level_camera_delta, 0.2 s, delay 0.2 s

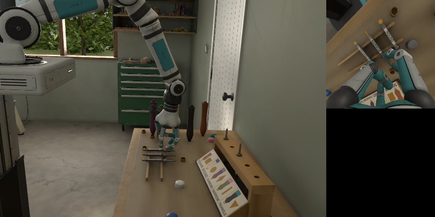R 16 473 1132, -16 99 3, 99 16 2, 54, tips 0 28 100, 23 -7 147, 23 31 146, -23 31 146, -23 -8 147. Base. Camera 1418, 1 27 96, 100 -3 0

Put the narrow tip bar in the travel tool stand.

R486516503497500508500i501500500m500501501r500501501l500500500
